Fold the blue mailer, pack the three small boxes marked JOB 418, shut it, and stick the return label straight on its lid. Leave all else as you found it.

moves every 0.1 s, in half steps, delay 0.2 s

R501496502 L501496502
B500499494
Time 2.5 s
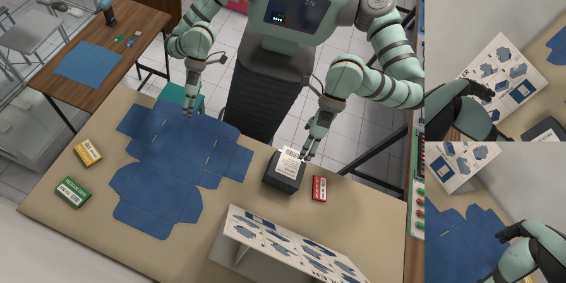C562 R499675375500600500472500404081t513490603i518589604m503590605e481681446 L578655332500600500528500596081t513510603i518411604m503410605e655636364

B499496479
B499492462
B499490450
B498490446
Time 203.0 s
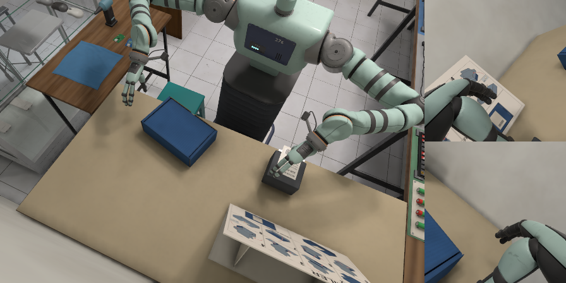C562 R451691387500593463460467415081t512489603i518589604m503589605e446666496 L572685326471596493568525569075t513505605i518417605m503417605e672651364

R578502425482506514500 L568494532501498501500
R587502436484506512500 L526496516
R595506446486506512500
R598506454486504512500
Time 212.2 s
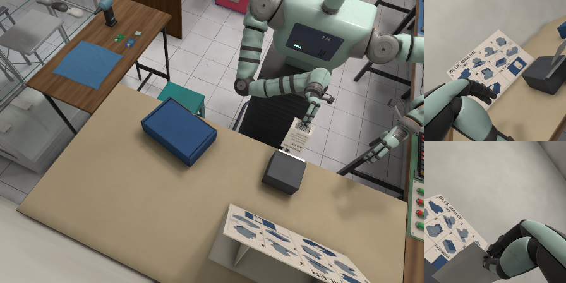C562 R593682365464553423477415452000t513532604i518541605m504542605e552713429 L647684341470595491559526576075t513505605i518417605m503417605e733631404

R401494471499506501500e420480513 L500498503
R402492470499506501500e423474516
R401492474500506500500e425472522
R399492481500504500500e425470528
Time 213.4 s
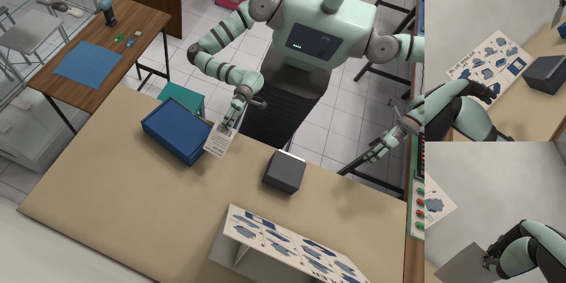C562 R524680357456553428473415455000t513532604i518541605m504542605e502696452 L647685342470595491559526576075t513505605i518417605m503417605e733631404

R405494538500504500500t502508497m500497499e460456575
R406492545499506501500e467454576
R414492554499506501500e472450579
R424498562500506500500
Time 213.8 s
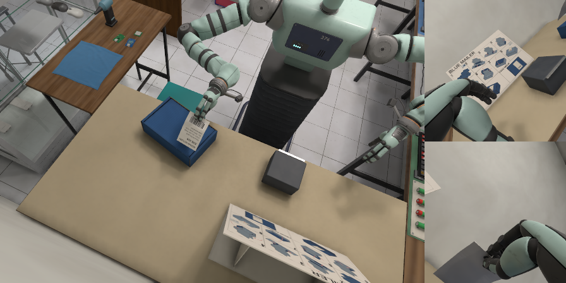C562 R502679364454553429471415456000t513532603i519541605m504542605e491686468 L647684342470595491559526576075t513505605i518417605m503417605e733631404

R443514560
R462528551
R480520529500502500500
hold
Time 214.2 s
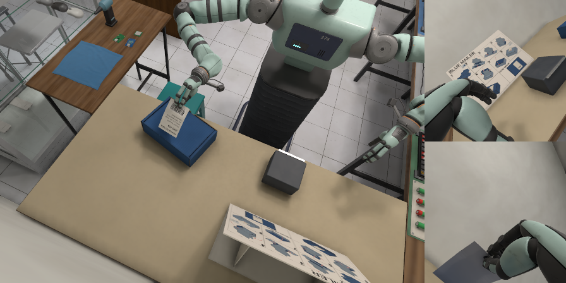C562 R487681377452553430470415457000t513532603i519541605m504542605e487676486 L647684342470595491559526576075t513505605i518417605m503417605e733631404

hold
R501498501
R501498501500502500500
R500500500500506500500
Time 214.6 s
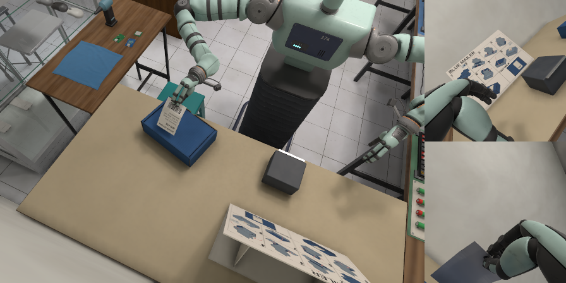C562 R485683379451553431470415457000t513532603i519541605m504542605e487675490 L647684342470595491559526576075t513505605i518417605m503417605e733631404

R499504496499510499500
R499506493499512499500
R499504493499512499500
R500502497
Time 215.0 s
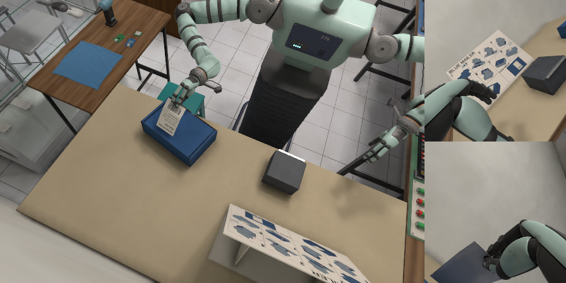C562 R485684378448553433467415459000t513532603i519541605m504542605e488678488 L647684342471595490559526576075t513505605i518417605m503417605e733631404

Re500498494
hold
R500496503
hold
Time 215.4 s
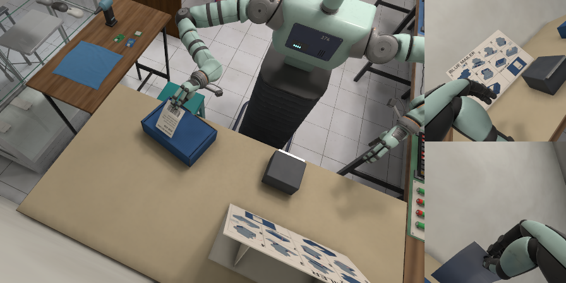C562 R485685377445553435465415461000t513532603i519541605m504542605e488682485 L647684342470595490559526576075t513505605i518417605m503417605e733631404

hold
hold
R501498501
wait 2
R504506504
R507514507
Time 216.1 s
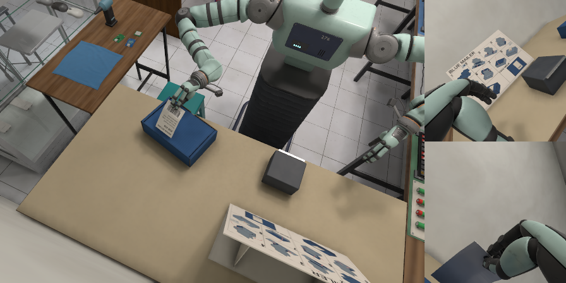C562 R485685377445553435465415461000t513532603i519541605m504542605e488681485 L647684342470595491559526576075t513505605i518417605m503417605e733631404

R507520510
R505522509501500499500
R508522512
R511520515501502499500
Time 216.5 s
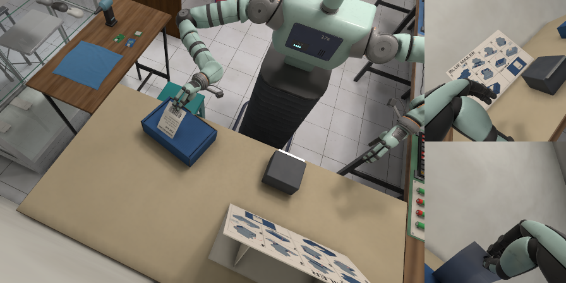C562 R486689379446553435464415460000t513532603i519541605m504542605e489683486 L647684342470595491559526576075t513505605i518417605m503417605e733631404

R511522515504500496500
R508524512506500495500e501502504
R508524512509500495500
R507524510510500493500
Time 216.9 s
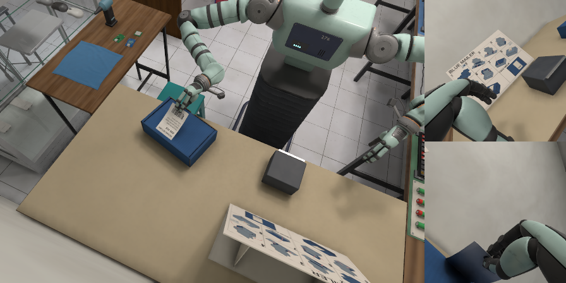C562 R488695381447556437463417458000t513532603i519541605m504542605e490686488 L647684342470595491559526576075t513505605i518417605m503417605e733631404

R505524509512500489500
R505522509513500488500
R505512506510500493500
R503502503
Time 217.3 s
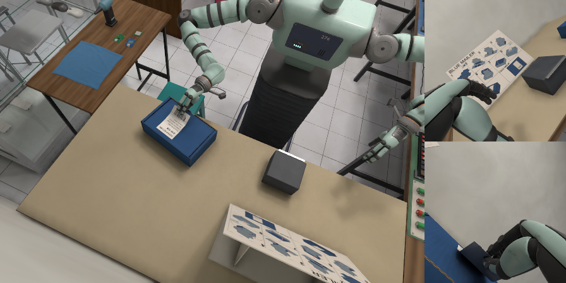C562 R489701383450564442457423452000t513532603i519541605m504542605e490686488 L647684342470595491559526576075t513505605i518417605m503417605e733631404

hold
hold
Rt501504499i499497499m500498499
Rt499500500i500499500m500499500
Rt500499500i500501500m500501500
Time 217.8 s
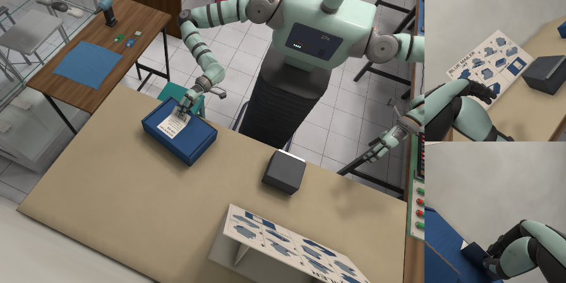C562 R490703383452567444456426449000t513532603i519541605m504542605e490686488 L647684342470595491559526576075t513505605i518417605m503417605e733631404

Rt500498500i500502500m500502500
Rt500498500i501506501m500503500
Rt500498500i501506501m500504500
Rt500494500i501512500m500508500
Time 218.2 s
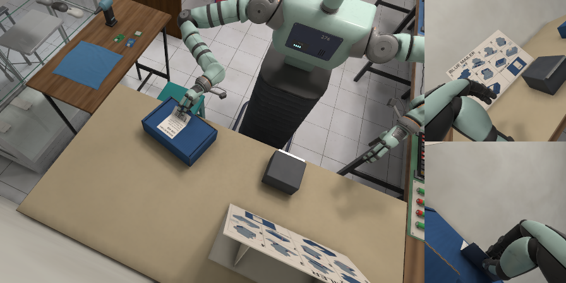C562 R490702383452567444456426449000t513530604i518540605m504543605e490686488 L647684342470595491559526576075t513505605i518417605m503417605e733631404

Rt500493500i500510500m500507500
Rt500492500m500505500
Rt500494501i499504500
hold
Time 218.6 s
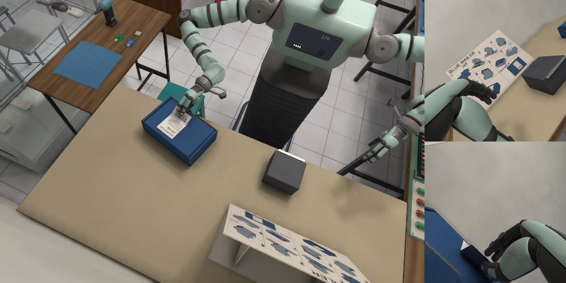C562 R490702383452567444456426449012t513525604i519549606m504550605e490686488 L647684342470595491559526576075t513505605i518417605m503417605e733631404

hold
hold
R492490494510502491500t500493500i500507500m500507500
R485482484522502483500t500486499i500512500m500513500
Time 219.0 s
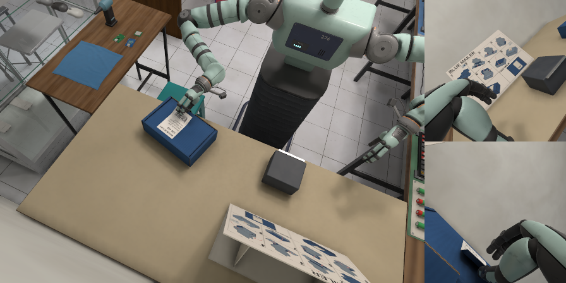C562 R490702383452567444456426449020t513519605i518552606m504552605e490686488 L647684342470595491559526576075t513505605i518417605m503417605e733631404

R482482481526500479500t500480498i500516500m500517500e486460470
R484488482528500477500t500481498i500513500m500513500e487460468
R489494488528500477500t500486498e491468470
R493498493528500477500t501493499e496474471
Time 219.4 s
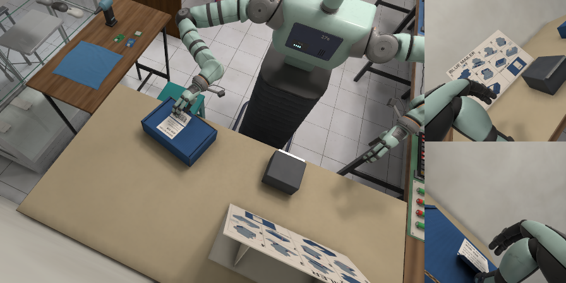C562 R487701381459579454448438441044t513507604i518564606m504564605e488681484 L647684342471595490559526576075t513505605i518417605m503417605e733631404

R495502494529500476500t501498500e497478470
R495504494529500476500t500501500
R495504494529500476500t499503500
R496506493529500476500t499505501
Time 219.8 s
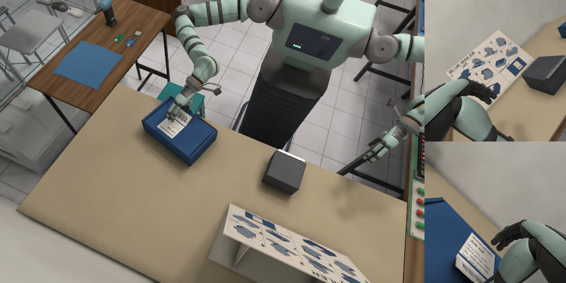C562 R485702378475593473439463430064t513494603i518571606m504571605e487674478 L647684342471595490559526576075t513505605i518417605m503417605e733631404

R496508496529500476500t499506501
R496506496528500477500t500506501
R496504496525500480500t500506500
R496506498524500481500t500505500
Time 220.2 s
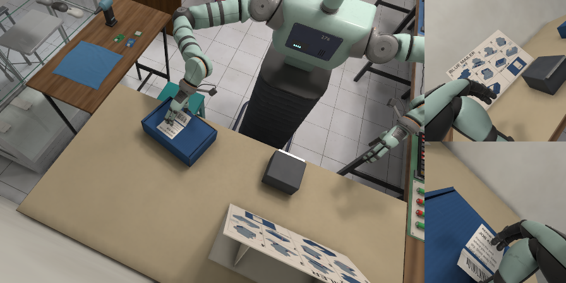C562 R485704378493600495435491425060t513498604i518571606m504571605e487672470 L647684342471595491559526576075t513505605i518417605m503417605e733631404

R499504499519500485500
R499502499515500489500
Rt500505501i500498500m500499500
R500506503503500497500t501509501i500496500m500497500
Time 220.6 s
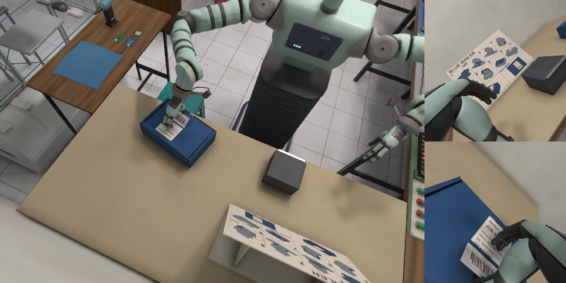C562 R484705377507599513435514425054t512504604i518571605m504571605e488670463 L647684342470595490559526576075t513505605i518417605m503417605e733631404

Ri500495500
Rt501507500
hold
Rt501504500i500498500
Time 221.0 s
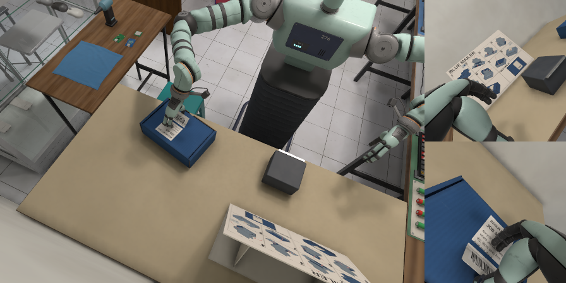C562 R485705377510598516436518425050t512507605i517570605m504569605e489670461 L647684342470595490559526576075t513505605i518417605m503417605e733631404

R500506503i500499500
R502504511500494497500t500498501i500504501m500505501
R508502520497488494500t500489500i500510501m500514501
R510500523500492494500t499481499i501517499m500520500
